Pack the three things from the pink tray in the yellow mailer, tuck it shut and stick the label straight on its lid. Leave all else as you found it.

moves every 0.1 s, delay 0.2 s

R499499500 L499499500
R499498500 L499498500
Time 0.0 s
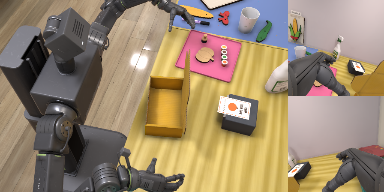C555 R518718332553556563580491441081t513490603i518589604m503590605r489590602l476588586e423747297 L540716484516555418401506485081t513510603i518411604m503411605r489410602l476412586e461743548

R499494500e500494500 L499493500e500494500
R499487500e500488500 L499487500e500488500
R499480500e500481500 L499480500e500480500
R499473500e500474500 L498473500e500474500
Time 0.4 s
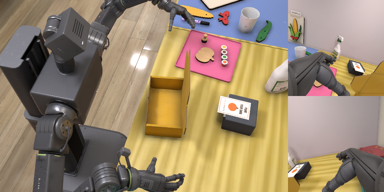C555 R518717332553556563580491441081t513490603i518589604m503590605r489590602l476588586e423745297 L540714484516555418401506485081t513510603i518411604m503411605r489410602l476412586e461742548

R499467500e500468499 L498467500e501469500
R499464500e500465499 L499464500e502466500
R499465500e500465499 L499465500e502466500
R499467500e500468500 L499467500e500468500
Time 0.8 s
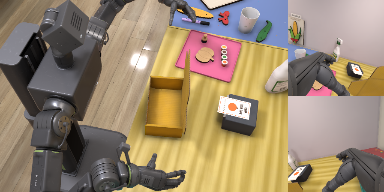C555 R518707332553556563580491441081t513490603i518589604m503590605r489590602l476588586e424736297 L540705484516555418401506485081t513510603i518411604m503411605r489410602l476412586e462733548

R498469500e500470500 L499469500e500469500
R498470500e500471500 L499470500e500470500
R498470500e500471500 L499470500e500471500
R499470500e500470500 L499470500e500471500
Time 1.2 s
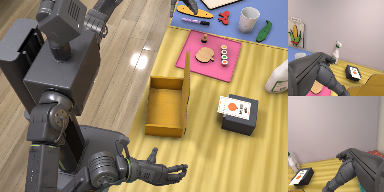C555 R518697332553556563580491441081t513490603i518589604m503590605r489590602l476588586e424726296 L540695484515555418401506485081t513510603i518411604m503411605r489410602l476412586e462722548

R499469500e500469500 L499469500e500469500
R499470500e500470500 L499470501e499470500
R499470500e500470500 L498470501e499470500
R499470500e500471500 L498470500e499471500
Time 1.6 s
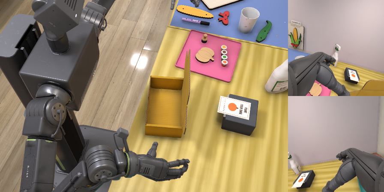C555 R518689332553556563580491441081t513490603i518589604m503590605r489590602l476588586e424718296 L540686484515555418401506485081t513510603i518411604m503411605r489410602l476412586e462715548

R499469500e500470500 L499469500e500470500
R499469500e500469500 L499469500e500469500
R499471500e500472500 L499471500e499470500
R498476501e499477501 L499476500e498474500
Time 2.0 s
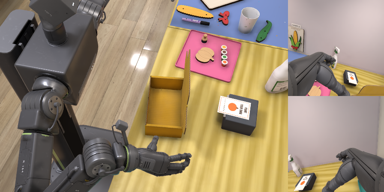C555 R518679332553556563580491441081t513490603i518589604m503590605r489590602l476588586e424709296 L540677484516555418401506485081t513510603i518411604m503411605r489410602l476412586e462706548

R498483501e500484501 L499483500e498481500
Re499491501
hold
hold
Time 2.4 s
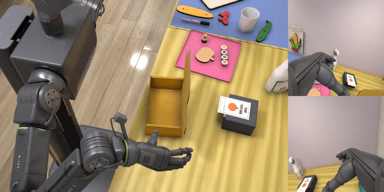C555 R518672332553556563580491441081t513490603i518589604m503590605r489590602l476588586e423701297 L540670484515555418401506485081t513510603i518411604m503411605r489410602l476412586e461697548

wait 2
L500500502501500499500
L507506508503498498500e501505499
L518518519508496496500e502512497
R499499500 L532535532515494494500e506519494
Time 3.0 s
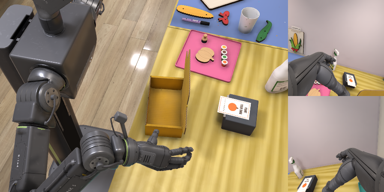C555 R518672332553556563580491441081t513490603i518589604m503590605r489590602l476588586e423700297 L540669484516555418401506485081t513510603i518411604m503411605r489410602l476412586e461696548

L544554543524493493500e508527491
L552573547532494493500e514533486
L555589545539496495500e519536482
L553598538544500498500e524536478
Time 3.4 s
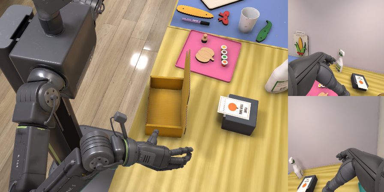C555 R518672332553556563580491441081t513490603i518589604m503590605r489590602l476588586e423700297 L549678492523564427403514482081t513510603i518411604m503410605r489410602l476412586e462701546

L547599527546504501500e527533476
L539590516545508503500e528529476
L531575506541510504500e527523477
L522556501533509504500e522516482
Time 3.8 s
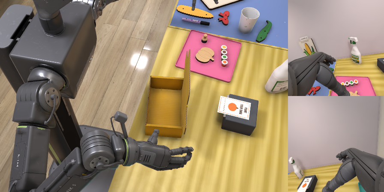C555 R518672332553556563580491441081t513490603i518589604m503590605r489590602l476588586e423700297 L568712507526590465403525491081t513510603i518411604m503410605r489410602l476412586e471715538

L513535499522507503500e515510487
L506518499512504501500
R498499500
hold
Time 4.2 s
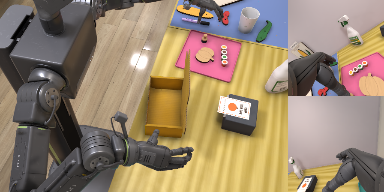C555 R519672332553556563580491441081t513490603i518589604m503590605r489590602l476588586e423700297 L575730509521598495403521508081t513510603i518411604m503410605r489410602l476412586e476719533

hold
hold
hold
hold
L498498501
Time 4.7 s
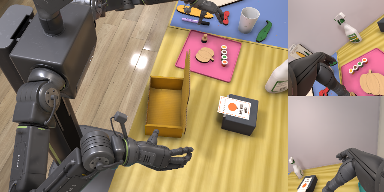C555 R518672332553556563580491441081t513490603i518589604m503590605r489590602l476588586e423700297 L576731509521598498403521510081t513510603i518411604m503410605r489410602l476412586e477719533

hold
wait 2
L499516494501503503500
L500534489502507505500
L501548484502510508500
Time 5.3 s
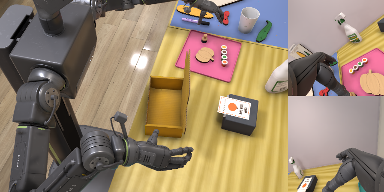C555 R518672332553556563580491441081t513490603i518589604m503590605r489590602l476588586e423700297 L575731509521598498403521510081t513510603i518411604m503410605r489410602l476412586e476719533

L501554482502511508500
L501555482502511508500
L501556482502511508500
L501556482502511508500
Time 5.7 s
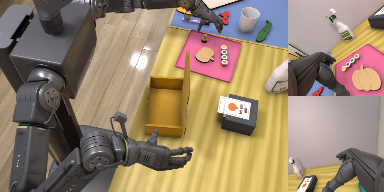C555 R518672332553556563580491441081t513490603i518589604m503590605r489590602l476588586e423700297 L576746504513599498403513520081t513510603i518411604m503410605r489410602l476412586e478723530

L501553482502511508500
L500538487501508506500
hold
L499507497
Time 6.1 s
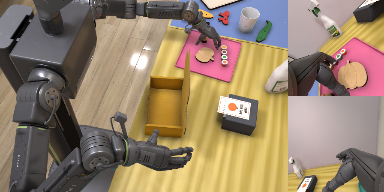C555 R518672332553556563580491441081t513490603i518589604m503590605r489590602l476588586e423700297 L576761499504600499405504531081t513510603i518411604m503410605r489410602l476412586e480726526

hold
hold
hold
L500500500
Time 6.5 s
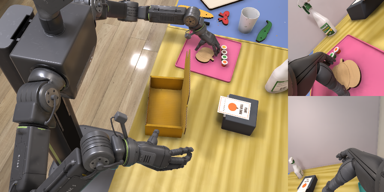C555 R518672332553556563580491441081t513490603i518589604m503590605r489590602l476588586e423700297 L576767498501600500406501534081t513510603i518411604m503410605r489410602l476412586e482727524

L500503500
L499505500
L499507500500501500500
L499507500
L500507500
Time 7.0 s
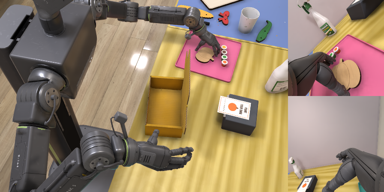C555 R518672332553556563580491441081t513490603i518589604m503590605r489590602l476588586e423700297 L576768497501600500406502535081t513510603i518411604m503410605r489410602l476412586e482728523

L500507500
L499507500
L499507500
L499499500
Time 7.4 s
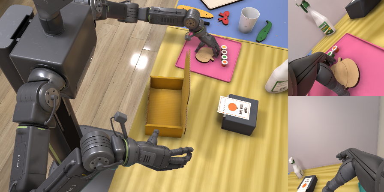C555 R518672332553556563580491441081t513490603i518589604m503590605r489590602l476588586e423700297 L576770497501600500406501535081t513510603i518411604m503410605r489410602l476412586e482729522

hold
hold
hold
hold
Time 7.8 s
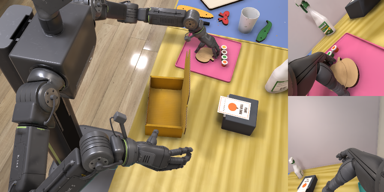C555 R518672332553556563580491441081t513490603i518589604m503590605r489590602l476588586e423700297 L576770497502600500406502535081t513510603i518411604m503410605r489410602l476412586e482729522

hold
Lm500501500r500501500
L499500500t500495501i500505501m500505500r500505500l500503502
Lr500505500
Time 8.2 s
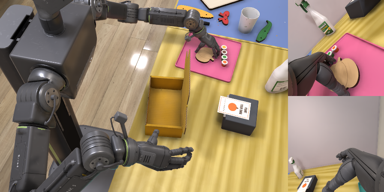C555 R518672332553556563580491441081t513490603i518589604m503590605r489590602l476588586e423700297 L576770497501600500406501535081t513510603i518411604m503410605r489410602l476412586e482729522

Lt500495501i500506501m500505500r500505500l500503502
Lt500493500i500505500m500506500r500505500l500504502
Li500505500m500506500r500505500
Lt500496500i500504499m500506500r500505500l500503502
Lt500500501i500504500m500501501r500505500
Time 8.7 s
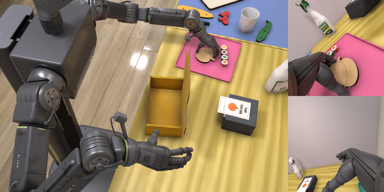C555 R518672332553556563580491441081t513490603i518589604m503590605r489590602l476588586e423700297 L576770497501600500406501535073t513504604i518420606m503416605r490418602l476417588e482729522

Lt500493501i500502501m500502501r500501500l501505502
Lt500481501i500505501m500504501r500501500
L498498501500501500500t500472500i500509501m500506500r500502500
L499486500500503500500t500473499i500512500m500508500
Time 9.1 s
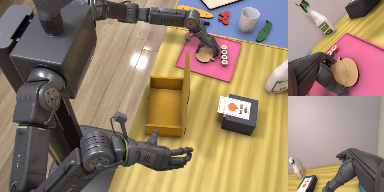C555 R518672332553556563580491441081t513490603i518589604m503590605r489590602l476588586e423700297 L576770497502600500406502535072t513504604i518422606m503417605r489420602l477422591e482729522

L498472500500505500500r501504501
L492458499500509499500m500509500r501505501
L481452499500513500500
L463458497500516500500r500504500
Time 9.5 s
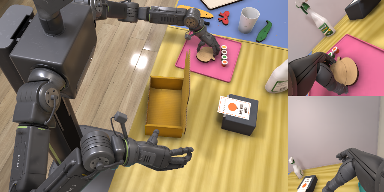C555 R519672332553556563580491441081t513490603i518589604m503590605r489590602l476588586e423700297 L576767497501600500407502538069t513501605i518421605m503416605r489419602l477424591e482727523

L447467495500517500500
L436476493500518500500
L430480492500518501500e453481530
L430482488500519501500
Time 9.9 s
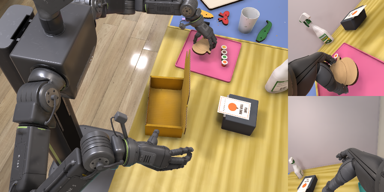C555 R518672332553556563580491441081t513490603i518589604m503590605r489590602l476588586e423700297 L568754497502600500414502551069t513501605i518421605m503416605r489419602l477424591e477721531

L433484483499519501500
L440488471500519501500
L448493459500518501500
L455497447500518501500
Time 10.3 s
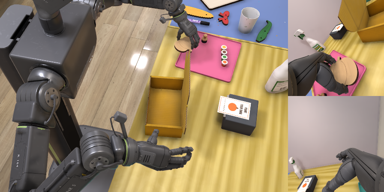C555 R518672332553556563580491441081t513490603i518589604m503590605r489590602l476588586e423700297 L544747492503600499427502569069t513501604i518421605m503416605r489419602l477424591e459716541

L461499441500518501500t498475499i499513501m501509500r501505501
L467499436499518501500
L474499433499518501500
L483500431499518501500r501504500e545511481
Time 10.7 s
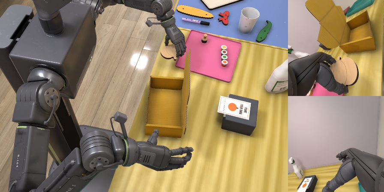C555 R518672332553556563580491441081t513490603i518589604m503590605r489590602l476588586e423700297 L530746476502600500442501582069t513501604i518421605m503416605r489419602l477424591e460716540

L490500429499518501500e553516472
L495499427499518500500e558515465
L498498426499518500500e560512459
L499499426499518500500e560506456
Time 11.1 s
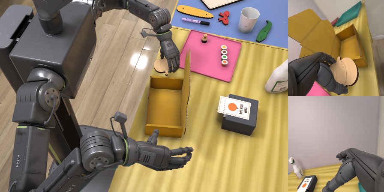C555 R518672332553556563580491441081t513490603i518589604m503590605r489590602l476588586e423700297 L525747458501600499457501590069t512501604i518422606m503416605r489419602l477424591e471719536

L499502429499518500500t501476499e556501455
L498516443500515499500e541500463
L499532459500510499500e522506473
L499550477499506499500
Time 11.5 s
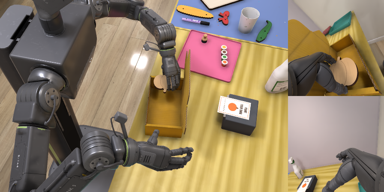C555 R518672332553556563580491441081t513490603i518589604m503590605r489590602l476588586e423700297 L524747435500600499475501597069t512501604i518422606m503416605r489419602l477424591e489722523

L499560489
L498555497499501500500
L498542500
L498525501
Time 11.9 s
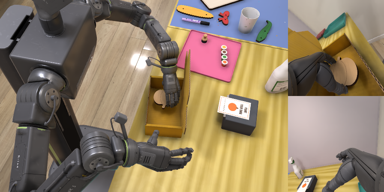C555 R518672332553556563580491441081t513490603i518589604m503590605r489590602l476588586e423700297 L524762424500600499484501599069t513501604i518422606m503416605r489419602l477424591e492727515

hold
hold
hold
hold
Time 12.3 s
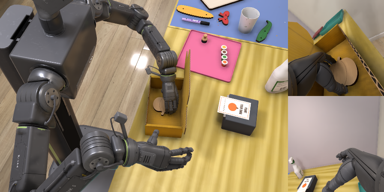C555 R518672332553556563580491441081t513490603i518589604m503590605r489590602l476588586e423700297 L524770424500600498484502599069t513501604i518422606m503416605r489419602l477424591e490729515

hold
L500500500
Lt500488500i500506500m500505500r500502500
L500501500t500499500i500500501m500500501r500500501l500499500
Lt500501500i500499500m500499500r500499500
L499501501t500501500i500499500m500498500r500498500l500498499
L499488501t500501500i500498500m500498500r500498500l500498499
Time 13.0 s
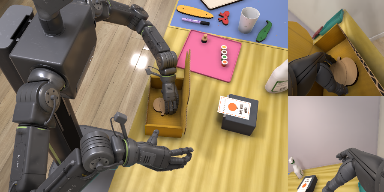C555 R518672332553556563580491441081t513490603i518589604m503590605r489590602l476588586e423700297 L524770424500600498484502599072t513502604i518420606m503415605r489418602l477424591e490729515

L499466501t500502500i500497500m500497500r500497500l500497499
L499447507499497500500t500497501i500505500m500507500r500506500l499508501
L498441517498492501500t500497501i500510500m500512500r500512500
L497446530496486502500t500498500i500510499m500512500r500512500
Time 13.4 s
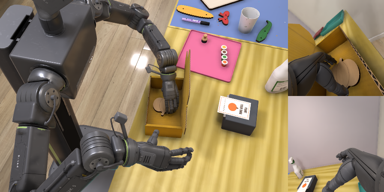C555 R518672332553556563580491441081t513490603i518589604m503590605r489590602l476588586e423700297 L524763424500600498483502599074t513504604i518419606m503415605r489417602l477423591e492726516

L496455541494481503500i500509499m500512500r500512500l500505500
L496467551493478503500t500501500i500509500m500512500r500505500
L496480558493476504500i500505500m500505500r500505500
L497491563493475504500i500504500m500505500r500504500l500501500
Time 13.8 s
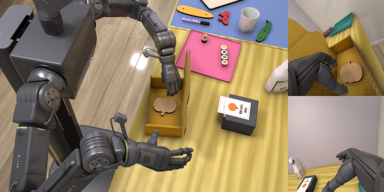C555 R518672332553556564580491441081t513490603i518589604m503590605r489590602l476588586e423700297 L524749433499600494469506595059t513502604i518431605m503429605r489431602l477432592e490720523

L497497565493475504500t500490501i500503500m500501500
L499499565493476504500t500498500i500501500m500502500
L502500564493476504500t500495500m500501500
L507500563493476503500t500493499
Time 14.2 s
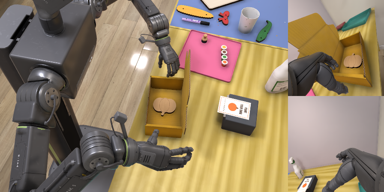C555 R518672332553556563580491441081t513490603i518589604m503590605r489590602l476588586e423700297 L523745455498599484441512580049t513497605i518437605m503435605r489436602l477434592e474695544

L512500563493476503500t500491499m500501500
L515499563493476503500t500490500
L517499563493476504500t500494500i500504500m500503500
L517500564493475504500t500498500i500501500m500501500
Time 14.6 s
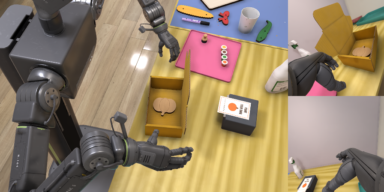C555 R518672332553556563580491441081t513490603i518589604m503590605r489590602l476588586e423700297 L527746474499597476422514561040t513489604i518436605m503436605r489436602l477434592e468667547

L517501564493475504500t500496500i500502500
L518500564493475503500t500499500i500498500m500499500
L518500563494475503500m500499500
L519500563494475503500
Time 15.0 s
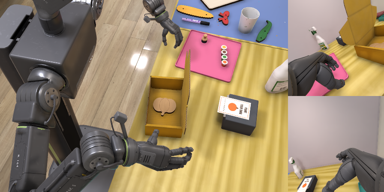C555 R518672332553556563580491441081t513490603i518589604m503590605r489590602l476588586e423700297 L532746491502595469409514539035t513485605i518438605m503437605r489436602l477434592e466658545

L519500563494475503500
L521502558493475503500
L527503550493475503500
L536506537493475503500
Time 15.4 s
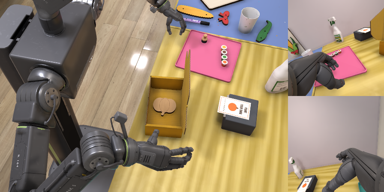C555 R518672332553556563580491441081t513490603i518589604m503590605r489590602l476588586e423700297 L538746511507593463402513512036t513485605i518436605m503437605r489436602l477434592e467652543

L545508525494476503500
L551510515494476504500e494563518
L556511508493476504500e494579517
L558512505493475504500
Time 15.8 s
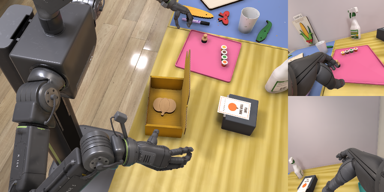C555 R518672332553556563580491441081t513490603i518589604m503590605r489590602l476588586e423700297 L552748523515590459402508481036t513485605i518436605m503437605r489436602l477434592e469661545

L558513508493475503500
L550513511494477503500
L534509508496484501500
hold
